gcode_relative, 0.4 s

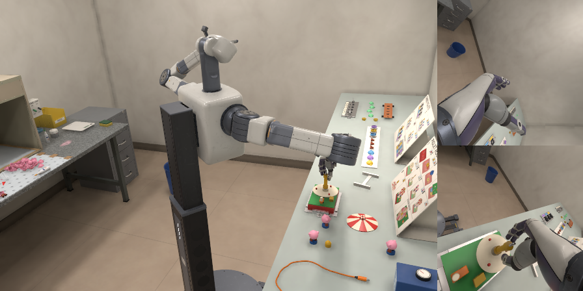R 503 -172 127, 0 0 -100, 27 96 0, 34, tips 14 23 124, 24 72 125, 6 72 125, -10 41 63, -21 39 56. L 376 445 661, 99 10 3, 8 -93 36, 96, tips 15 12 123, 21 -106 124, 4 -106 125, -13 -107 122, -28 -104 102. Base. Camera -532 -1302 990, 37 83 -42, 89 -44 -8

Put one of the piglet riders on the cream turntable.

T1 G91 G1 X0.0 Y0.1 Z11.2 A0.0 B0.0 C0.0 S34.3
T1 M100 (ring) 0.1 -1.4 2.2
T1 M100 (little) -0.3 -0.1 2.2
